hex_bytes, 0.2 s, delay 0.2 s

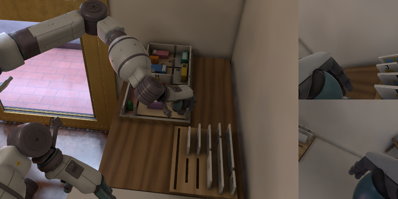R -166 793 428, 0 100 -1, 93 0 -38, 119, tips 21 -14 152, 30 130 154, 6 130 155. L 153 928 900, 22 96 17, -79 28 -54, 17, tips 21 -39 153, 30 -77 155, 6 -76 154. Base. Camera 1042, 0 70 72, 100 0 0

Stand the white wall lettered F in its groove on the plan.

800800800800800800000800800800800800800800800800A4F84C7EC8238799B3DC9800800800800800800800800800800800800
